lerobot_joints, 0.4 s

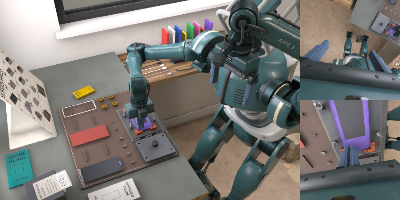R joints 76 47 -75 112 -97 98 -16, 420 -188 50, 0 -1 -100, -98 18 0, 4. L joints 157 32 -113 83 143 -112 50, 347 177 436, 0 0 -100, 0 -100 0, 110. Torso joints 352. Base. Camera 879 600 936, -42 -65 -64, -83 55 -2
{"right_j1.pos": 76.4, "right_j2.pos": 47.3, "right_j3.pos": -75.2, "right_j4.pos": 112.3, "right_j5.pos": -96.7, "right_j6.pos": 98.2, "right_j7.pos": -16.2, "right_grip.pos": 4, "left_j1.pos": 156.7, "left_j2.pos": 32.0, "left_j3.pos": -113.2, "left_j4.pos": 83.1, "left_j5.pos": 143.1, "left_j6.pos": -112.5, "left_j7.pos": 50.4, "left_grip.pos": 100, "t1.pos": 352.2, "forward.pos": 0.0, "left.pos": 0.0, "turn_left.pos": 0.0}

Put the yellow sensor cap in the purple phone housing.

{"right_j1.pos": 76.0, "right_j2.pos": 47.4, "right_j3.pos": -75.3, "right_j4.pos": 112.2, "right_j5.pos": -97.1, "right_j6.pos": 97.7, "right_j7.pos": -16.4, "right_grip.pos": 0, "left_j1.pos": 156.7, "left_j2.pos": 32.0, "left_j3.pos": -113.2, "left_j4.pos": 83.1, "left_j5.pos": 143.1, "left_j6.pos": -112.5, "left_j7.pos": 50.4, "left_grip.pos": 100, "t1.pos": 352.2, "forward.pos": 0.1, "left.pos": 0.0, "turn_left.pos": 0.0}
